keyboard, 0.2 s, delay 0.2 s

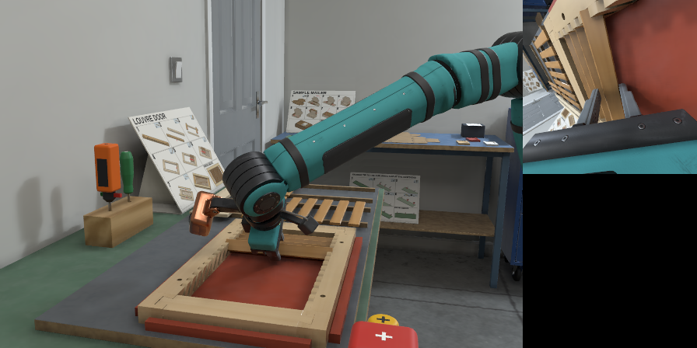R 30 338 949, 18 71 68, -18 70 -69, 33. Camera 387, 0 20 98, 100 0 0

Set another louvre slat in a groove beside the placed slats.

> d3 r14 w35 k3 q5 l1
